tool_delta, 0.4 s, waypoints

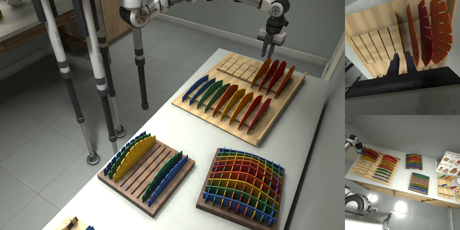R 445 667 1103, 1 100 0, 79 -1 -61, 18. Base. Camera 1631, 0 69 72, 100 -1 0

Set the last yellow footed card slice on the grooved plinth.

R500500530500500501500 B500500500
